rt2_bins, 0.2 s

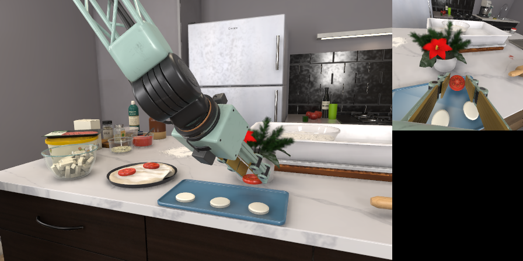R 486 -886 72, 72 -30 -62, -38 -93 0, 51. Base. Camera -153 -986 286, 92 35 -17, 36 -93 -2

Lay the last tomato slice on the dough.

0 128 128 128 128 128 128 182 128 128 128
